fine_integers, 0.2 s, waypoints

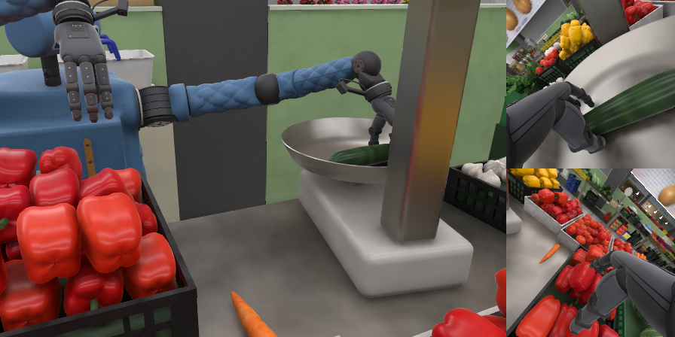R 522 83 350, 0 0 -100, 100 0 0, 96, tips 17 -13 122, 29 106 124, 6 107 125, -18 107 121. L 534 719 173, 0 0 -100, -96 -29 0, 40, tips 17 -8 123, 27 -84 125, 6 -44 74, -13 -40 66. Camera 1280 54 517, -85 36 -37, 39 92 0
52166,8346,35011,22230,22199,-47,9600,1682,-1268,12194,2906,10594,12350,560,10698,12462,-1797,10677,12109,53401,71912,17294,25152,-18744,-28,3954,1677,-800,12329,2696,-8437,12521,560,-4371,7440,-1313,-4041,6603

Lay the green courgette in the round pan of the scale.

52150,8346,35017,22230,22197,-26,9600,1682,-1267,12195,2905,10593,12350,560,10697,12462,-1797,10676,12109,53401,71918,17291,25151,-18742,-25,3941,1665,-816,12331,2691,-8525,12519,560,-4429,7419,-1326,-4060,6588
